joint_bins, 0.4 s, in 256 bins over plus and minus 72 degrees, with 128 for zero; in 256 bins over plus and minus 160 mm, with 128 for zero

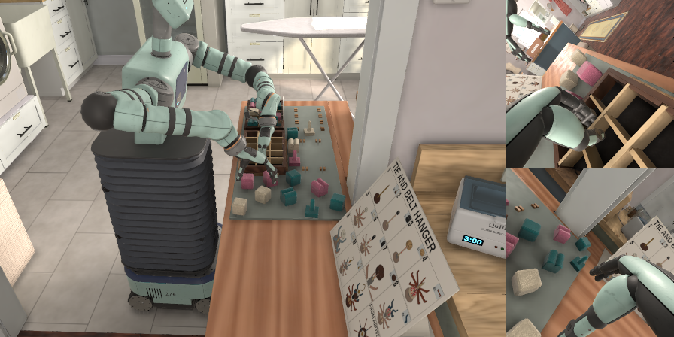R joints 81 123 -81 130 -111 46 -154, 416 -419 144, 0 0 -100, 100 0 0, 81, tips 13 -10 103, 18 89 104, 3 90 105. L joints 77 19 -64 91 91 -66 7, 421 -154 35, 3 -6 -100, 3 100 -6, 4, tips 14 -30 104, 19 -47 105, 8 -47 105. Torso joints 195. Base. Camera 499 -1385 849, -8 82 -57, 100 8 -3

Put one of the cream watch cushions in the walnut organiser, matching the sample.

128 128 128 128 128 128 128 255 128 128 128 128 128 128 128 128 128 130 129 129 130 130 127 130 52 127 131 128 127 125 128 125 124 128 128 128 128 128
